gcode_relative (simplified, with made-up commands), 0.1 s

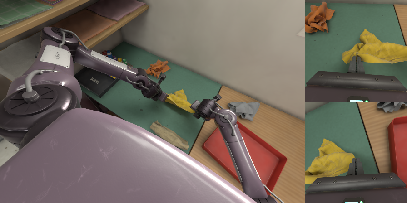R 515 -2 106, 41 6 -91, -17 -98 -14, 2. L 493 229 109, 54 -6 -84, -11 -99 0, 2. Base. Head 35 59. Camera 111 40 749, 41 29 -86, 57 -82 0

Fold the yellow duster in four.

T1 G91 G1 X0.2 Y-0.2 Z2.5 A0.5 B-0.8 C-0.5 S3.2
T2 G91 G1 X0.5 Y0.3 Z2.5 A0.0 B-0.5 C0.0 S3.1
